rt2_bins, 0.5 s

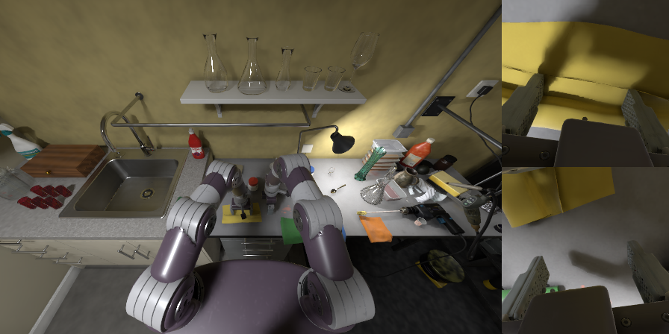R 496 -105 850, -3 0 -100, 100 1 -3, 91. L 465 49 817, 0 0 -100, 0 -100 0, 92. Base. Head 0 48. Camera 23 -1 1698, 67 0 -75, 0 -100 0

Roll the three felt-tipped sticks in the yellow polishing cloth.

0 128 128 128 128 128 128 7 131 128 139 128 128 121 6 128 128 128 128 128
